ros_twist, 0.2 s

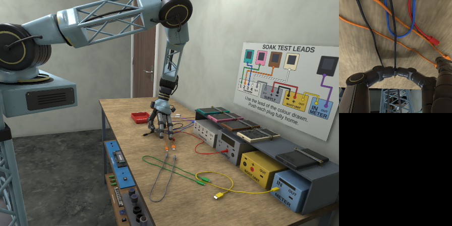R 591 -75 31, -35 -3 -94, -18 -98 10, 3, tips 0 -15 158, 30 108 170, 0 12 160, -30 107 170. Base. Camera -139 -821 489, 71 63 -32, 68 -73 7

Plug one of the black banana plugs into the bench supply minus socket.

twist: {linear: {x: 0.003, y: 0.003, z: 0.060}, angular: {x: 0.00, y: 0.00, z: 0.00}}
gripper: {position: 0.000}
thumb: {thumb_x: 0.000, thumb_y: 0.005, thumb_z: 0.000}
index: {index_x: 0.000, index_y: -0.014, index_z: 0.007}
middle: {middle_x: 0.000, middle_y: -0.005, middle_z: 0.000}
ring: {ring_x: 0.000, ring_y: -0.010, ring_z: 0.005}
cmd_vel: {linear: {x: 0.000, y: 0.000}, angular: {z: 0.00}}
